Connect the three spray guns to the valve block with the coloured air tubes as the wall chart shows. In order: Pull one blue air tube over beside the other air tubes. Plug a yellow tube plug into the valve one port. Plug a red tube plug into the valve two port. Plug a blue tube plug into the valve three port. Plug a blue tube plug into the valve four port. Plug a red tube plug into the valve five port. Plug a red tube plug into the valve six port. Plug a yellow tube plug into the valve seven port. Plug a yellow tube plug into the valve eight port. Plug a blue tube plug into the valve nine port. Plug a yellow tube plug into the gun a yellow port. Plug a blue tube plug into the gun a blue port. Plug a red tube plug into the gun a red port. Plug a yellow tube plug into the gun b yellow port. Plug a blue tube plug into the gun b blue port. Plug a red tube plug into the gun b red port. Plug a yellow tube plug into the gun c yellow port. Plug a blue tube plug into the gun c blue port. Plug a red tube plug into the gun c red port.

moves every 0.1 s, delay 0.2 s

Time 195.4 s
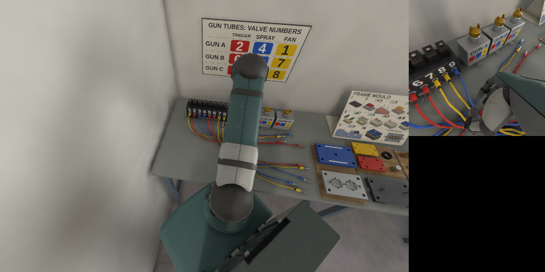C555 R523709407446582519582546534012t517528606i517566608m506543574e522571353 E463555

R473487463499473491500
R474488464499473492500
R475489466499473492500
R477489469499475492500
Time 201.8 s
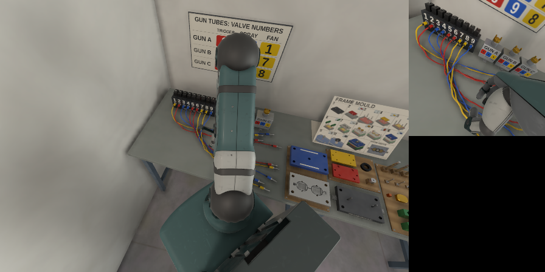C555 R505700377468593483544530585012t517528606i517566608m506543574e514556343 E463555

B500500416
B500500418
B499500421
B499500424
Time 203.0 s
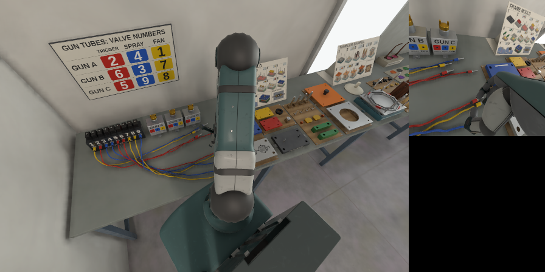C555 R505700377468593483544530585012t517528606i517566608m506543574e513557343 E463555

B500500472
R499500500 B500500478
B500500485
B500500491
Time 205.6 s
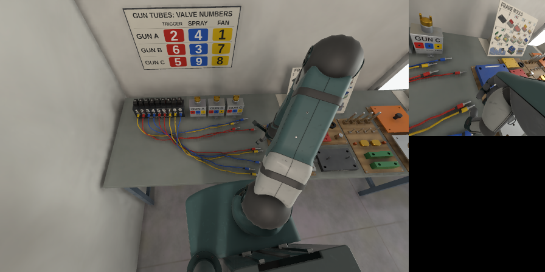C559 R565702366472596493564524573012t517528606i517566608m506543574e556559329 E490559

R481513534503475490500
R480513534503475489500
R480514534504475489500
R480514535504475488500
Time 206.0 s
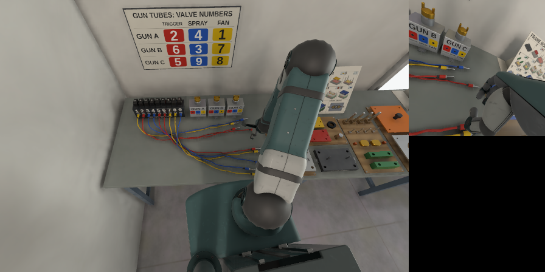C559 R558708379490599490537513592012t517528606i517566608m506543574e551566337 E490559

R479514536504475488500
R479514536504476488500
R479516536505477487500
R478517537505477487500
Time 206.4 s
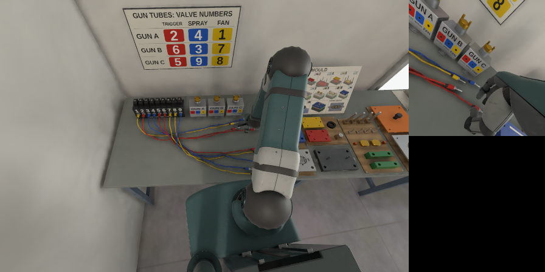C559 R551714394511599495503505600012t517528606i517566608m506543574e544575344 E490559

R478520536504480489500
R480521534504484491500
R484518526503489494500
R489513518502493497500
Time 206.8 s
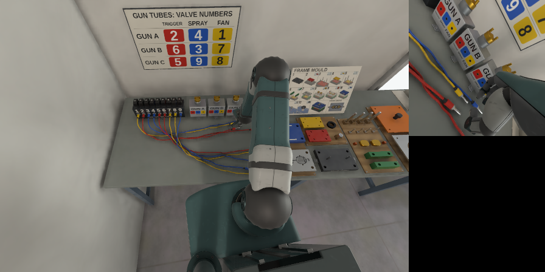C559 R544722410527596506474501597012t517528606i517566608m506543574e538587350 E490559

R494506509501497499500
hold
R499500500501500500500
hold
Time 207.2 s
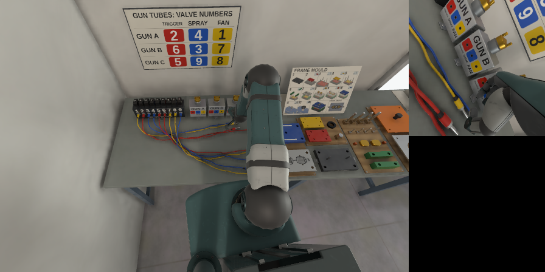C559 R541725415529595509468500595012t517528606i517566608m506543574e536592351 E490559

R500500499
R499501499
R495504499499501502500
R490509500499502503500
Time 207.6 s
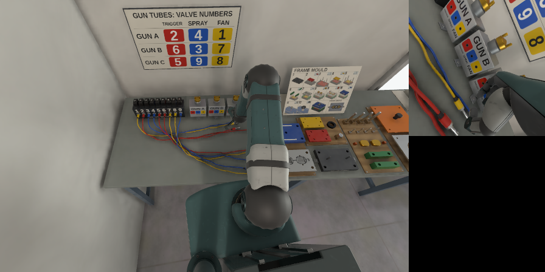C559 R540725414529595510468500595012t517528606i517566608m506543574e536592352 E490559

R486513500498503505500
R484515500498504505500
R486517500499503505500
R489519499499502503500
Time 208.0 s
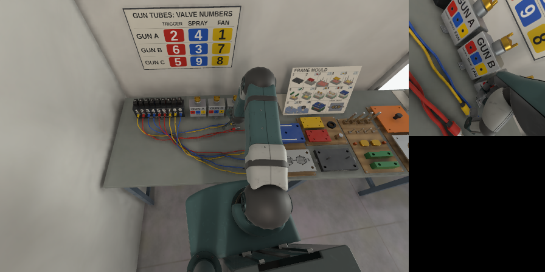C559 R535730414524597506472500596012t517528606i517566608m506543574e533596353 E490559

R494517499500501502500
R497514500
R499508500
R499502500500500500500
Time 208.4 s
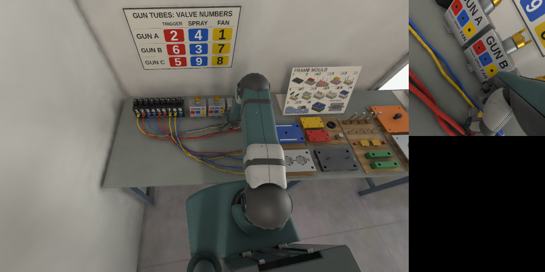C559 R532737414521598505474500597012t517528606i517566608m506543574e532603354 E490559

R500500500
Rt500505500i500495500
hold
hold
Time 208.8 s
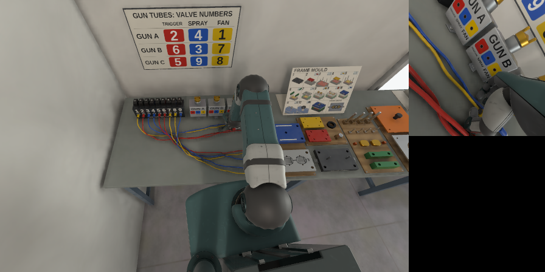C559 R532738414521598506474500597010t517528606i518565608m506543574e532603354 E490559

Ri500495500
Rt500502500
Ri500495500
Rt500503500i500495500
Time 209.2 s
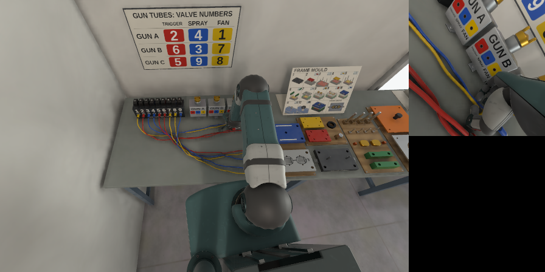C559 R532738414521598506474500597003t517533607i518559608m506543574e532603354 E490559

Rt500503500i500495500
Rt500503500i500495500
Rt500504499i501495499
Rt500504499i501494499
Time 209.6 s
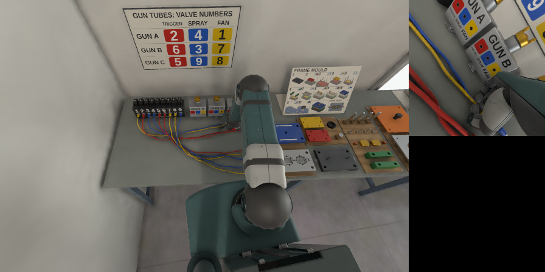C559 R532738414521598506474500597000t517535607i518556609m506543574e532603354 E490559

Rt500501499i500497499
R500502499t501503498i501495497m500500499
Rt501507496i502492495m500500497
Rt501509495i502490494
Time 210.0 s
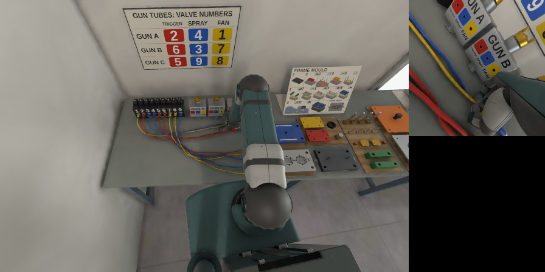C559 R532738414521598506474500597000t517536606i519554609m506543574e532603354 E490559

Rt501508496m500500497
Rm500500497
Rm500500497
Rm500500497
